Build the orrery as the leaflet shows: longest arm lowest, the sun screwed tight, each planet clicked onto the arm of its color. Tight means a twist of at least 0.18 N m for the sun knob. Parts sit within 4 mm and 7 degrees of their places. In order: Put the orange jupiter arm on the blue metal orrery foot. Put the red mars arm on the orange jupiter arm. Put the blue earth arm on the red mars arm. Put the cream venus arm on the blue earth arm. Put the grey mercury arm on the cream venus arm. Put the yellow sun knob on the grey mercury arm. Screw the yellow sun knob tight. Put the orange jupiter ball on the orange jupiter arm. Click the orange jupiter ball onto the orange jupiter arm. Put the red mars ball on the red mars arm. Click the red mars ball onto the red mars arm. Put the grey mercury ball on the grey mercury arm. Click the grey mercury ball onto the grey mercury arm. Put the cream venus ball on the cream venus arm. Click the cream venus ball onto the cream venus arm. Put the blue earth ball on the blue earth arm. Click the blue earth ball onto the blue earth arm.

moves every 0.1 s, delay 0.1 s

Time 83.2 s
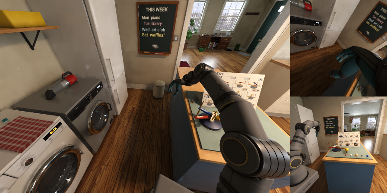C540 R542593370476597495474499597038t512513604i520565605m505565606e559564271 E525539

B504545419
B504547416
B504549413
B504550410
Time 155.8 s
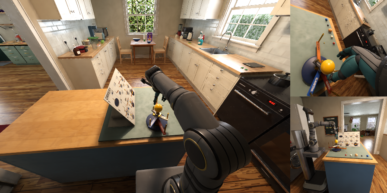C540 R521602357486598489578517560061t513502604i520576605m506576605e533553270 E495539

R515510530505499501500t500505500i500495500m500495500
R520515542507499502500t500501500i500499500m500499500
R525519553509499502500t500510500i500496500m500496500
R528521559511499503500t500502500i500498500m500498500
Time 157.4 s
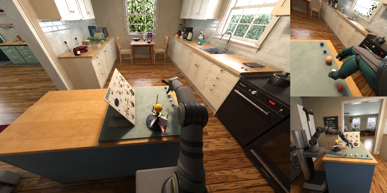C540 R554628418475592531573497568047t513510605i520569605m506569605e543574308 E495539

R521533528511499503500
R511529520
R504520511
hold
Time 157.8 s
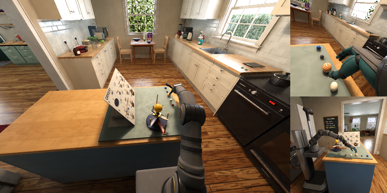C540 R561637426472588540572492569047t513510605i520569605m506569605e546580312 E495539

hold
hold
hold
hold
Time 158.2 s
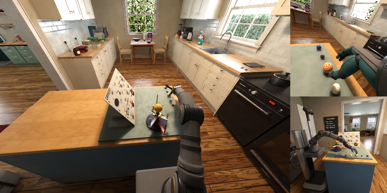C540 R561640427472587541572491569047t513510605i520569605m506569605e546582314 E495539

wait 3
R498504504t500503500i500499500m500499500
R496509507t500507500i500497500m500497500
R494515511t500502500i500499500m500499500
R493518513t500507500i500496500m500496500
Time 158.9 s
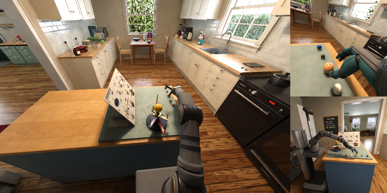C540 R560642429472587541572491569041t513514605i520567605m506568605e545584315 E495539

R493519512t500498500i501500500m500499500
R494517509i500501500
R496515506m500501500
R498513504i500501500
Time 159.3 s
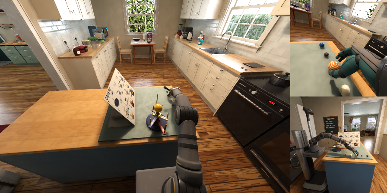C540 R558647432472587541572491569041t513513605i520567605m506566605e544590318 E495539

hold
R499505501
hold
Rt500503500i500497500m500497500
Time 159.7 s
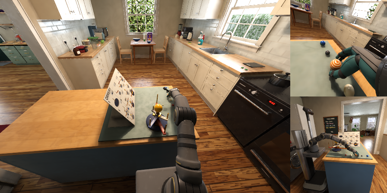C540 R558650433472587541572491568042t513512605i520567605m506567605e544591319 E495539

Rt500505500i500492500m500492500
Rt500505500i500490500
Rt500505500i500495500
Rt500501500i500496500m500496500
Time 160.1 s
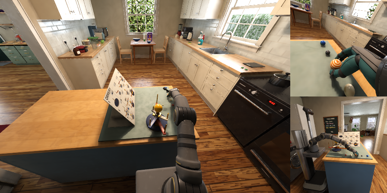C540 R558650433472587541572491568032t513516605i520560606m506560605e544591319 E495539

Rt500505499i499498499m500498499
Rt501510498i499496499m500496499
hold
Rt501510498i500495499m500495499
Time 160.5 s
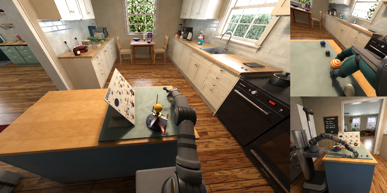C540 R558650433472587541572491568029t513517604i520559605m506559605e544591319 E495539

hold
Ri499494499
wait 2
R500492500
R499484499
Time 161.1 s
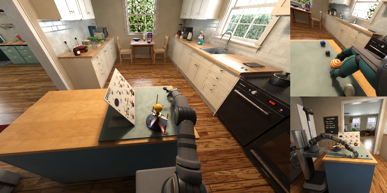C540 R558650433472587541572491568029t513517604i520559605m506559605e544591319 E495539

R497475495
R493469489500498500500
R486462480500496500500
R480456471500494500500
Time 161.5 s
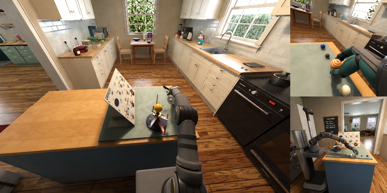C540 R556643431472587541572491569029t513517604i520559605m506559605e544588317 E495539

R475451463500493500500
R471449458500493500500t500512498m499495498
R468450454499492500500t501513498i499493499m499494498
R466453451499491500500t501514497
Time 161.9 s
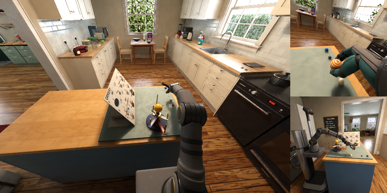C540 R549629421469587539567490573029t513518604i520559605m505559605e542574308 E495539

R464457448499490500500m500494498
R462461446499490500500
R462467445499490500500i499493498
R463473447499490500500
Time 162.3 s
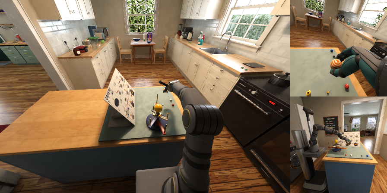C540 R537615404465587536559490580028t513518604i520559606m505559605e539559289 E495539

R469480456499492500500
R477485466499494500500
R485491479499496500500
hold
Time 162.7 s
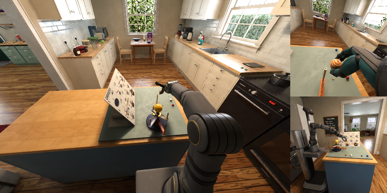C540 R529610393463587533554490584028t513518604i520559605m505559605e538555279 E495539

hold
hold
hold
hold
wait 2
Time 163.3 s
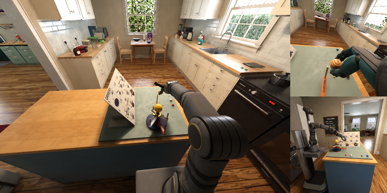C540 R528609391463587532552491585028t513518604i520559605m505559605e537555276 E495539

Rt500513497
hold
hold
R497502505
R493504510
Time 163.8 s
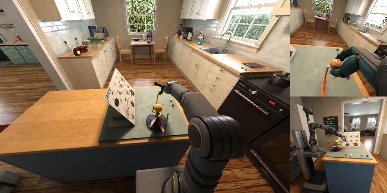C540 R528609391463587532552491585028t512518604i520559605m505559605e537555276 E495539

R489506515
R488507517
R490508513
R494508509
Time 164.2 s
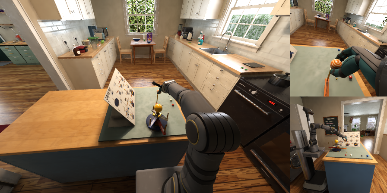C540 R525611395463587532552491585028t512518604i520559605m505559605e537556281 E495539

R497508505
R499508502
R500508501
R500508500
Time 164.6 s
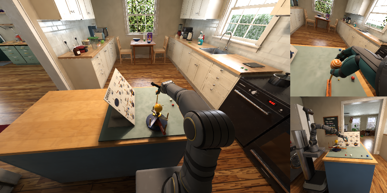C540 R524613396463587532552491585028t512518604i520559605m505559605e537556282 E495539

R501506500
hold
hold
hold
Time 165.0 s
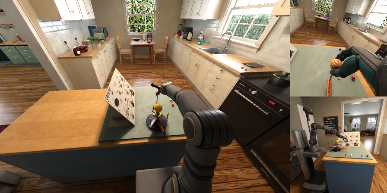C540 R524615396463587532552491585028t512518604i520559605m505559605e537557283 E495539

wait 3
Rt500507499i500496499m500497499
R500501501t500499500i500499500m500499500
Ri500501500m500501500
Rt500499500i500502500m500502500
R500499500499500498500t500498500i500503500m500503500
R500496500497500496500t500497500i500503500m500503500
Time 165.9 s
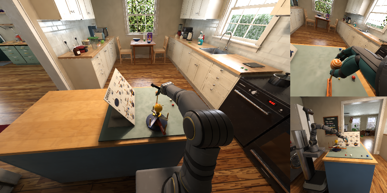C540 R524615396463587532552491585032t512516604i520561605m505560605e537557283 E495539

R500493500493500493500t500496500i500503500m500503500
R500490501490501491500t500498500i500503500m500503500
R500488501487501488500
R500487501486501486500
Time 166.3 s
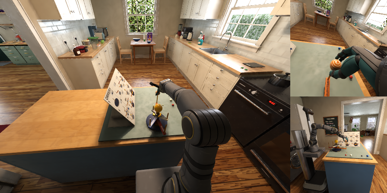C540 R524614396469591526552493585039t512513604i520564605m505564605e536557284 E495539

R500487501486501486500t501501500
R500488501487501487500e498509518
R500490501489501489500
R500492500492501492500t500503500i500497500m500497500
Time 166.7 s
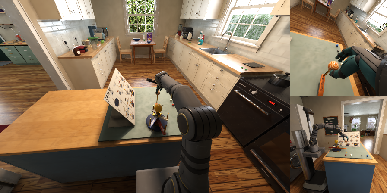C540 R524610396482597513552498585039t513514604i520565605m505565605e535559288 E495539

R501495500495501495500t500509500i500491500m500492500
Rt500512500i500488500m500488500
Rt500509500i500491500m500492500
Rt500504499i499497499m500498499
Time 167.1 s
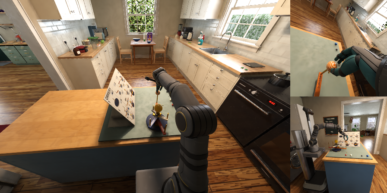C540 R524609396488599508553500585018t513524605i520554606m505555605e534561292 E495539

Rt500499500i500497500m500498500
Rt500499500i500499500m501500500
Rt500504499i500497499m500497499
R500500501t500501500i500499500m500498500
R500504501t500501500m500499500
R500508500t500504499i500498500m500498500
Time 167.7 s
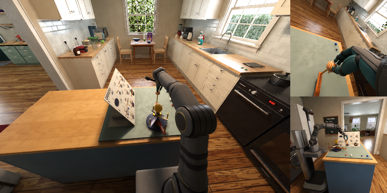C540 R524609396488599508553500585013t513526604i520552605m505552605e534561292 E495539

R501512500t500500501i499500500m500501500
R500513500t500504499i500498499m500498499
R500512500t500504499i500498499m500497499
hold
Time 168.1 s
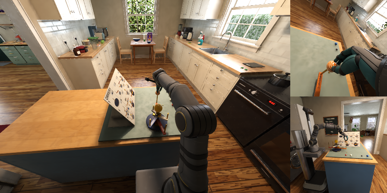C540 R524610396488599509553499585012t513527604i520551605m505553605e534561292 E495539

R500507500
R499503500t500503500m500497500
R499500501t500501500i500499500m500499500
R499497501t500499500i500501500m500501500
R500497501t500498500i500502500m500501500
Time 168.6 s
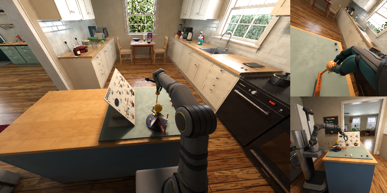C540 R524610396488599508553499585012t513527604i520551605m506553605e534561292 E495539

R500497500t500497500i500503500m500502500
Rt500497500i500503500m500503500
Rt500494500i500507500m500506500
Rt500490500i500511500m500510500
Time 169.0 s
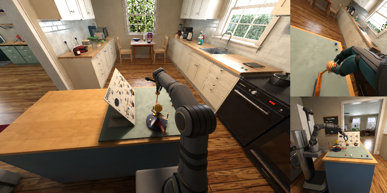C540 R524610396488599508553500585018t513524604i520554605m506556605e534561292 E495539

R500500500
R500504501t500493500
R499509501
R499513501
